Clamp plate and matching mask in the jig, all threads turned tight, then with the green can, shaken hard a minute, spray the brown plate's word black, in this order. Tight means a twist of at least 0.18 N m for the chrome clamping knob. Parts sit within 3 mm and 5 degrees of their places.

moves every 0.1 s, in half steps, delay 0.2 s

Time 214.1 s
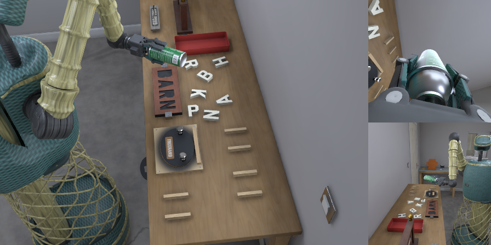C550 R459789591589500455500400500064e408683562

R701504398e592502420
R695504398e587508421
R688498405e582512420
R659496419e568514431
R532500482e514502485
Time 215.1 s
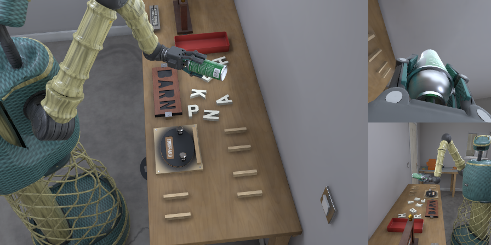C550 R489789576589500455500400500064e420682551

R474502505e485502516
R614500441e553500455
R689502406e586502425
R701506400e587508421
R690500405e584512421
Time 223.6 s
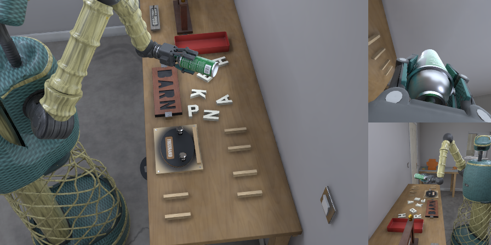C550 R503789569589500455500400500064e431684542

R387498554e450486545
R306492597e417486577
R292490605e413490582
R300496601e411498583
R339502577e421504573
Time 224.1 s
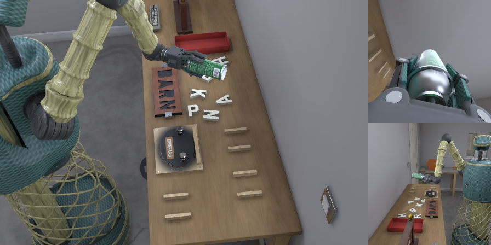C550 R489789576590500455500400500064e421682551

R473502509e485502516
R613498446e553498455
R689502406e586500422
R701506398e588506419
R692500403e582512420
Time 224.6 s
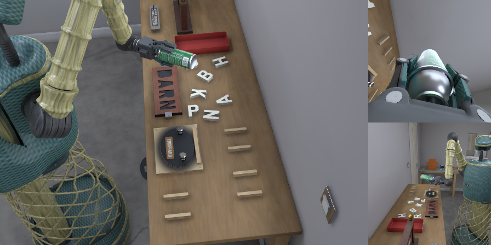C550 R481789581589500455500400500064e422683550

R659496419e568514431
R526498482e512500484
R386498553e451486543
R306492597e419484579
R291490606e412490584
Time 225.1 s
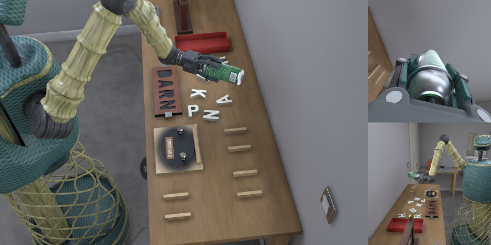C550 R511790565589501455501400500064e430684542

R301496604e411498583
R339502577e422504571
R473502509e485502516
R611498445e553498455
R689502406e584500424
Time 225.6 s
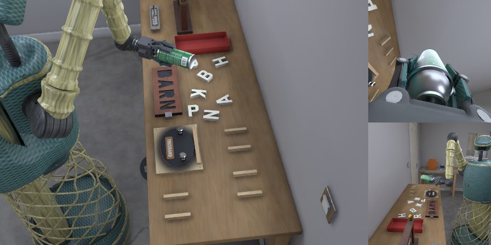C550 R464789589590500456500400500064e413683558

R701504398e587506418
R692500403e582512420
R657496419e568514431
R528498484e512500484
R387498554e451488543
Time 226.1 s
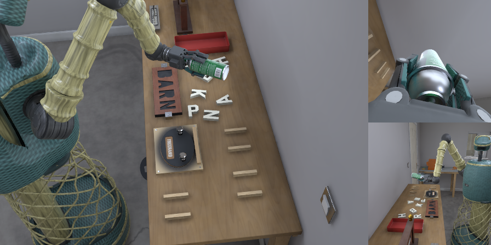C550 R512789565589500455500400500064e434685538

R306492597e420484577
R290490605e412490584
R300496601e409498584
R327502583e414504578
R391502549e446506550
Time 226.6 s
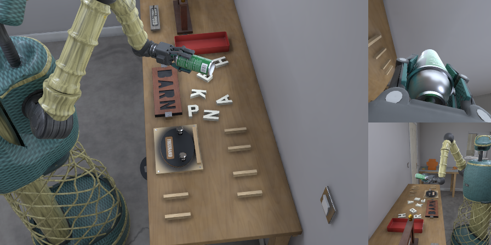C550 R478788582590500455500400500064e416682555

R458498521e481502518
hold
hold
hold
hold
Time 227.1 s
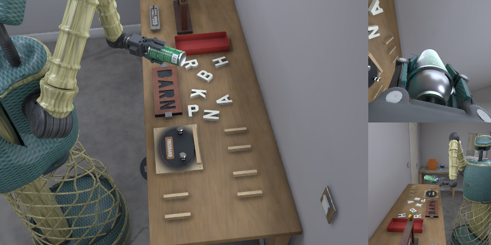C550 R459789591589500455500400500064e409683561

R577498463e537496468
R661500420e576496435
R701502398e589500417
R697502400e587506418
R688498405e582510420
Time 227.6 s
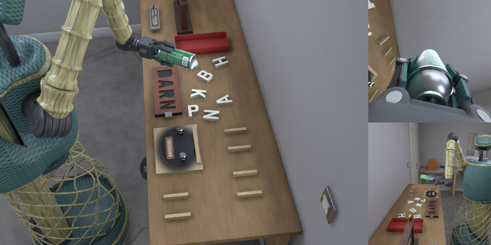C550 R481789580589500455500400500064e422683550

R659496419e568514431
R529500482e512502484
R384498555e450488545
R304490599e419484579
R291490609e413490582
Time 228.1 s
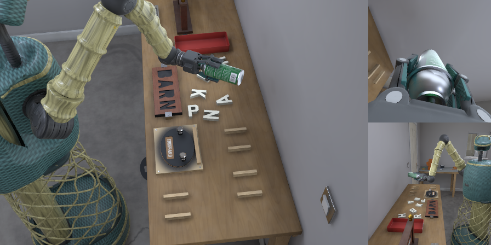C550 R511790564589501455501400500064e430684542

R300496605e412498581
R339500577e422502571
R474500505e485502516
R613500443e553500455
R689504409e584502424
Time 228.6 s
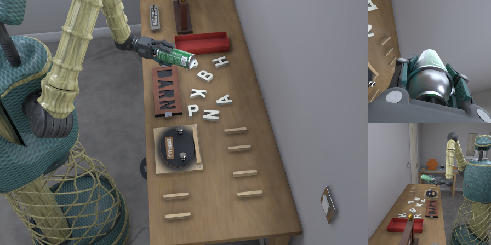C550 R464789589590500456500400500064e413682558

R701504400e587506418
R692498403e584510418
R658496417e570512430
R529498482e512500484
R387498554e450488545
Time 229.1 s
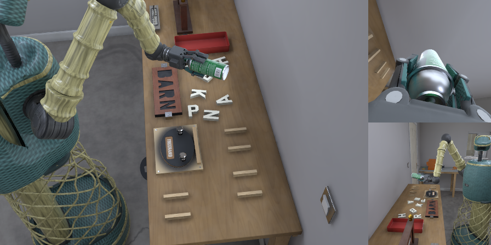C550 R512789565589500455500400500064e435685538

R306490597e419484579
R290490605e412490584
R299496602e409498584
R339502577e421504573
R473502509e485502516
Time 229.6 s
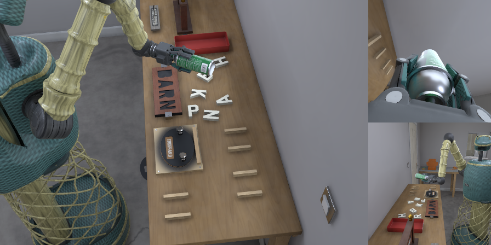C550 R477788582590500455500400500064e416682555

R614498444e553500455
R689502406e586500422
R701504398e588506419
R690500405e582512420
R658496420e570514430
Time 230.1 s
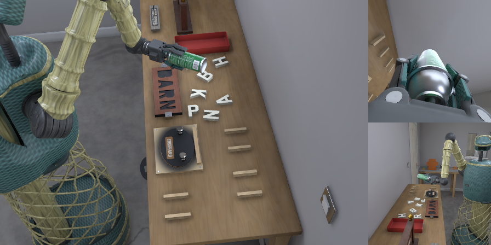C550 R492789575589500455500400500064e427683546

R528498484e512500484
R386498553e450486545
R306492597e417484577
R291490606e412490584
R302496602e412498584
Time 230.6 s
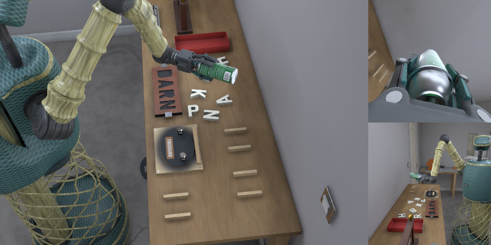C550 R501790570589501455501400500064e426683546

R339500577e422502571
R473500509e485502516
R613498443e553500455
R689502406e586502422
R702506399e587506418
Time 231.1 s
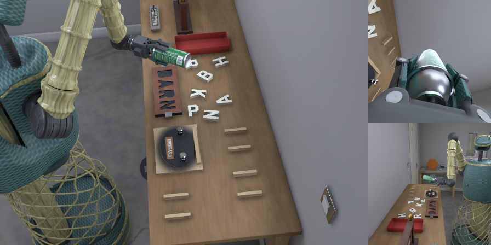C550 R470788586589500455500400500064e417682554

R692500403e582512420
R657496419e568512431
R526496482e511500486
R384498555e450488545
R306492597e419486579
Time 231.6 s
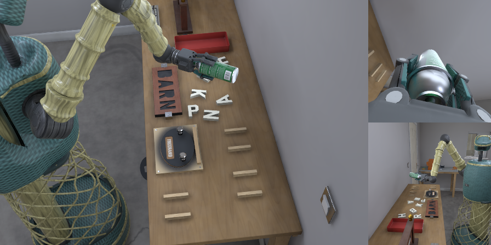C550 R517789562589500454500400500064e434684538

R294490606e413490582
R302496602e412498584
R338500579e421504573
R471500511e484502518
R611500445e553500455
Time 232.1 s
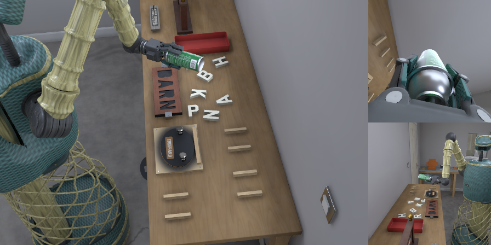C550 R469789587589500455500400500064e413683558

R690504405e586500422
R701504398e587506418
R690498405e581510418
R657496419e570514430
R526498482e512500484
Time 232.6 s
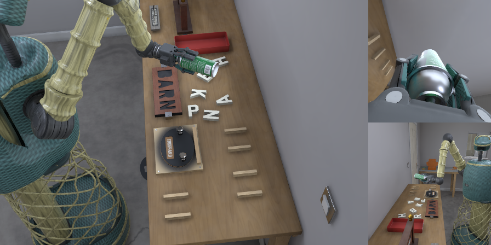C550 R503789569589500455500400500064e431684541

R387498554e450486545
R306490597e419486579
R291490606e413490582
R301496604e412498584
R325502585e414504578
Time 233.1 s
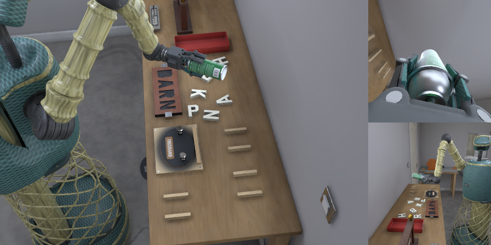C550 R489789576589500455500400500064e421682550

R392500548e445504551
R458498518e480502520
hold
R504502498
hold
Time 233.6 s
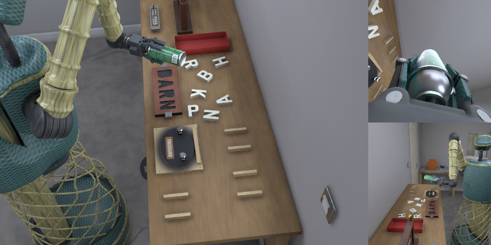C550 R458789591589500455500400500064e410683561

hold
R578498462e539496467
R662500421e575496432
R701502398e589500417
R697502400e585506417
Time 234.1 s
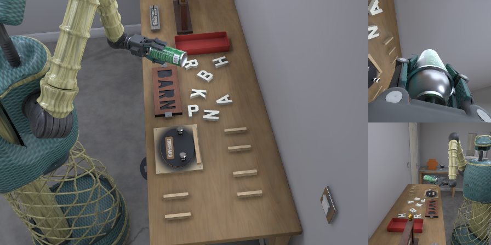C550 R470788586589500455500400500064e418683554

R688496405e582510417
R659496419e568512431
R530498480e513500487
R384498555e452488546
R303490600e420486577
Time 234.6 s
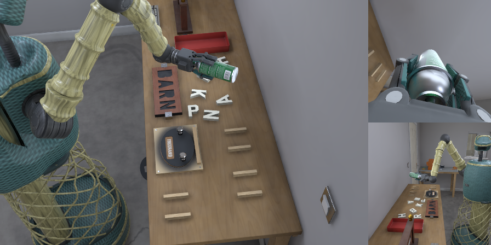C550 R517789562589500454500400500064e434684538

R291490609e413492582
R301496604e411498583
R339500577e422502571
R472500506e485502516
R613500443e553500455
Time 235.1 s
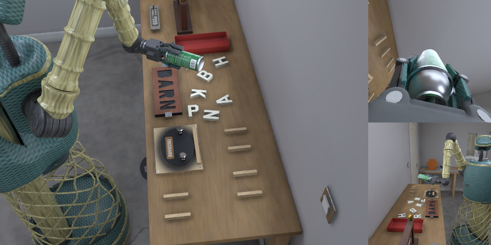C550 R468789587589500455500400500064e413682558

R691502407e586502422
R701504400e587506418
R690498405e581510418
R658496417e567512430
R526498482e511500486
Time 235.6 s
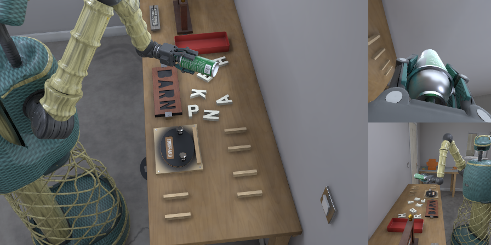C550 R503789570589500455500400500064e432684541

R384498555e452488546
R306490597e420484577
R292490605e413490582
R302496602e411498585
R339502577e421504573
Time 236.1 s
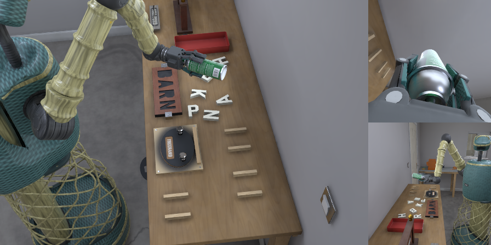C550 R489789576589500455500400500064e421682550

R471500511e485502516
R611498445e553500455
R690502405e586500422
R701506398e587506418
R690498405e581512418
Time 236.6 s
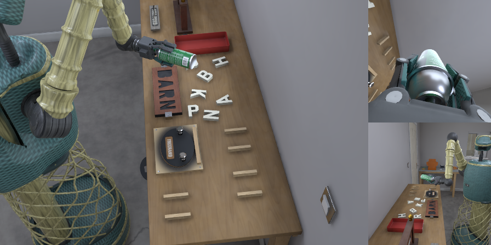C550 R480789581589500455500400500064e423683550

R658494420e567512430
R529496482e512500484
R386498553e452488546
R306492597e419486579
R291490606e412490584
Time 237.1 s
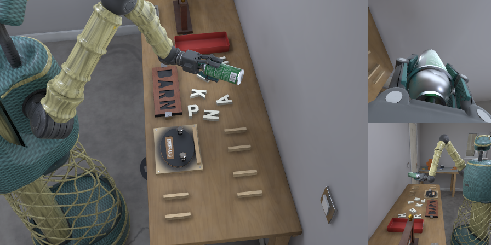C550 R511790565589501455501400500064e431684542

R300496601e412498584
R338500579e422502574
R471500511e484502518
R611500445e553500455
R689504406e584502421
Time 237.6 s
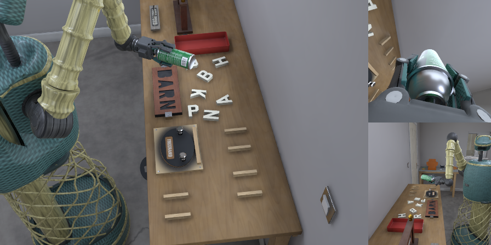C550 R464789589590500456500400500064e414682558

R702504399e585506417
R692498403e582510417
R657494419e570512430
R526496482e511500486
R387498554e450488545
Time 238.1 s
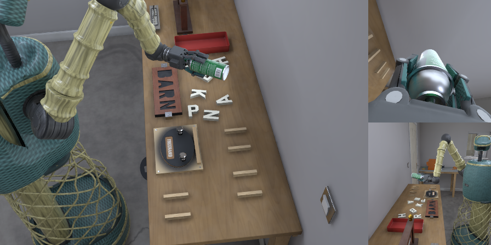C550 R512789565589500454500400500064e435685538

R306492597e420486577
R292490605e415490583
R302496602e411498585
R339502577e421504573
R471500511e485502516
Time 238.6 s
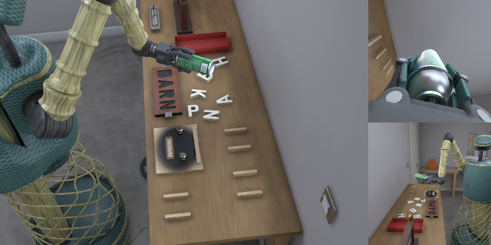C550 R478788582590500455500400500064e417682555

R611498445e553498455
R689502406e584500424
R701504398e587506418
R692498403e582512417
R658496417e568514429
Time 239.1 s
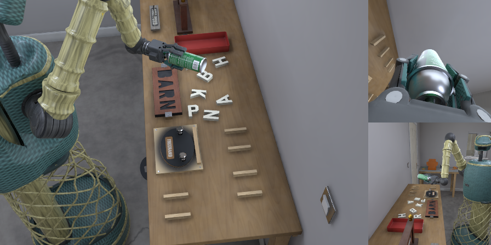C550 R492789575589500455500400500064e427683545

R528498484e511500486
R386498556e452486546
R306490597e419486579
R291490606e412490584
R299496602e412498584
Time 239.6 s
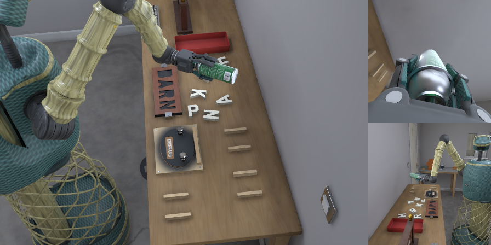C550 R501790570589501455501400500064e426683546

R325500585e416504579
R392500548
R457498520
hold
hold
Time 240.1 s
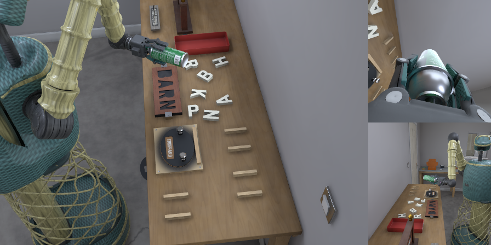C550 R459789591589500455500400500064e410683561

hold
hold
R577498463e539498467
R662500421e578498432
R701502398e591500416
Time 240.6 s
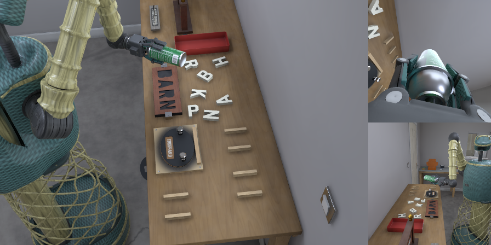C550 R460789591590500455500400500064e413683559

R698502398e585504417
R688496405e581510418
R658496420e567514430
R529498482e511502486
R384498555e452488546
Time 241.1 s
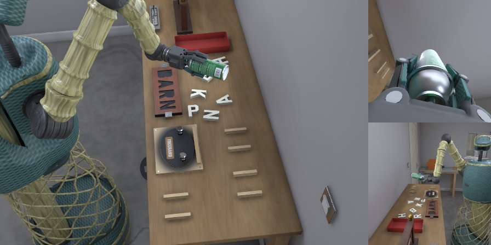C550 R512789565589500455500400500064e435685537

R304490599e422484578
R291490609e415490583
R301496606e412498584
R339500577e422502571
R474500505e485502516
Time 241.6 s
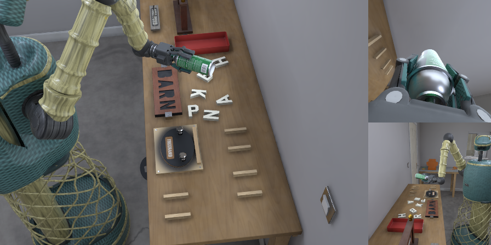C550 R477788583590500455500400500064e417682555

R614498441e553500455
R688502408e586502422
R700504399e585506417
R692500403e581512418
R659496419e568514429
